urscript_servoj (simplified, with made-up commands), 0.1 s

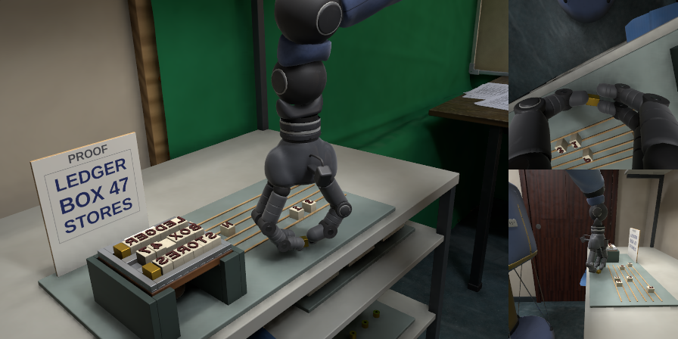R joints 120 35 -119 124 -68 14 108, 623 -148 24, -1 0 -100, 39 92 0, 12, tips 0 -19 158, 15 14 159, -15 18 161. Torso joints 556. Base. Camera 125 316 421, 74 -56 -37, -62 -79 -5
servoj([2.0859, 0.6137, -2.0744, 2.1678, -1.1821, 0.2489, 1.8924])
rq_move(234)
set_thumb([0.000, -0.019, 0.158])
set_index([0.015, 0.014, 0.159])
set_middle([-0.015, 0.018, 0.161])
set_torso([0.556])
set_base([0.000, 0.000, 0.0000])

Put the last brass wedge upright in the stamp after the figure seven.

servoj([2.0696, 0.6477, -2.0769, 2.0946, -1.1554, 0.3907, 1.8063])
rq_move(255)
set_thumb([0.000, -0.017, 0.157])
set_middle([-0.015, 0.014, 0.159])
